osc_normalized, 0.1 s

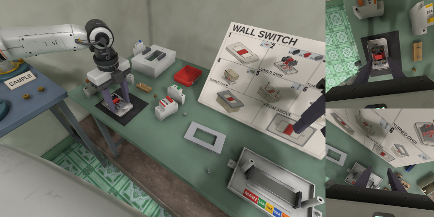R 513 -222 123, 0 0 -100, 27 -96 0, 58. L 440 357 28, 0 0 -100, 97 -23 0, 58. Base. Head 25 48. Camera 141 34 456, 60 29 -74, 43 -90 0

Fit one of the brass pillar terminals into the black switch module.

[0.000, 0.000, 0.000, 0.000, 0.000, 0.000, 0.09, 0.000, 0.000, 0.094, 0.000, 0.000, 0.000, 0.09, 0.000, 0.000, 0.000, 0.000, 0.000]
